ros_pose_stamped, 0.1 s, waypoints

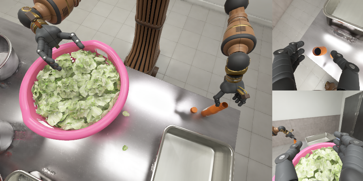R 751 -43 487, 35 94 0, 94 -35 0, 89, tips 0 -54 145, 23 53 147, 0 53 147, -23 53 147. L 561 642 237, 33 43 -84, 52 -83 -22, 76, tips 0 48 145, 23 -46 147, 0 -46 147, -23 -46 147. Camera 925 277 888, -34 -12 -93, -39 92 3
right_pose: {position: {x: 0.7510, y: -0.0434, z: 0.4867}, orientation: {x: -0.581, y: -0.404, z: -0.581, w: 0.402}}
right_gripper: {position: 0.0892}
right_thumb: {thumb_x: 0.0000, thumb_y: -0.0541, thumb_z: 0.1451}
right_index: {index_x: 0.0230, index_y: 0.0528, index_z: 0.1465}
right_middle: {middle_x: 0.0000, middle_y: 0.0528, middle_z: 0.1465}
right_ring: {ring_x: -0.0230, ring_y: 0.0527, ring_z: 0.1465}
left_pose: {position: {x: 0.5606, y: 0.6419, z: 0.2372}, orientation: {x: -0.929, y: -0.236, z: -0.223, w: 0.175}}
left_gripper: {position: 0.0756}
left_thumb: {thumb_x: 0.0000, thumb_y: 0.0476, thumb_z: 0.1449}
left_index: {index_x: 0.0230, index_y: -0.0457, index_z: 0.1466}
left_middle: {middle_x: 0.0000, middle_y: -0.0457, middle_z: 0.1466}
left_ring: {ring_x: -0.0230, ring_y: -0.0458, ring_z: 0.1466}

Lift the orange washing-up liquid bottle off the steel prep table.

right_pose: {position: {x: 0.7507, y: -0.0432, z: 0.4870}, orientation: {x: -0.580, y: -0.408, z: -0.579, w: 0.402}}
right_thumb: {thumb_x: 0.0000, thumb_y: -0.0541, thumb_z: 0.1450}
right_index: {index_x: 0.0230, index_y: 0.0532, index_z: 0.1465}
right_middle: {middle_x: 0.0000, middle_y: 0.0532, middle_z: 0.1465}
right_ring: {ring_x: -0.0230, ring_y: 0.0531, ring_z: 0.1465}
left_pose: {position: {x: 0.5492, y: 0.6468, z: 0.2372}, orientation: {x: -0.917, y: -0.352, z: -0.167, w: 0.087}}
left_gripper: {position: 0.0760}
left_thumb: {thumb_x: 0.0000, thumb_y: 0.0479, thumb_z: 0.1445}
left_index: {index_x: 0.0230, index_y: -0.0456, index_z: 0.1465}
left_middle: {middle_x: 0.0000, middle_y: -0.0456, middle_z: 0.1465}
left_ring: {ring_x: -0.0230, ring_y: -0.0456, ring_z: 0.1465}
